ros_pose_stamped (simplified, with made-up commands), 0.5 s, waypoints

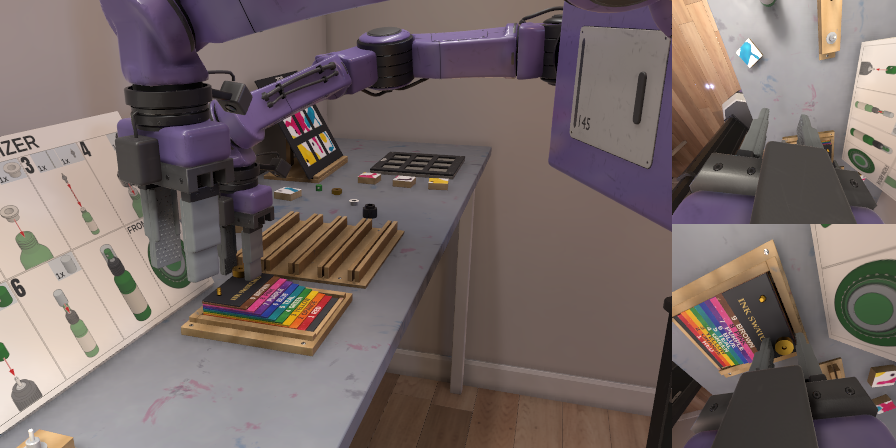R 595 -128 916, 0 0 -100, 81 -59 0, 34. L 629 201 1061, 0 0 -100, 69 -72 0, 42. Base. Camera 553 752 1273, -11 -94 -32, -99 11 -1
right_pose: {position: {x: 0.5947, y: -0.1283, z: 0.9155}, orientation: {x: -0.892, y: -0.451, z: 0.002, w: 0.001}}
right_gripper: {position: 0.0337}
left_pose: {position: {x: 0.6288, y: 0.2013, z: 1.0611}, orientation: {x: 0.929, y: 0.371, z: -0.001, w: 0.000}}
left_gripper: {position: 0.0420}
base: {forward: 0.0000, left: 0.0000, turn_left: 0.000}

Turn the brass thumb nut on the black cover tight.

right_pose: {position: {x: 0.5948, y: -0.1285, z: 0.9158}, orientation: {x: -0.981, y: -0.193, z: 0.001, w: 0.001}}
right_gripper: {position: 0.0109}
left_pose: {position: {x: 0.6288, y: 0.2010, z: 1.0610}, orientation: {x: 0.929, y: 0.371, z: -0.001, w: 0.000}}
base: {forward: 0.0000, left: 0.0000, turn_left: -0.001}
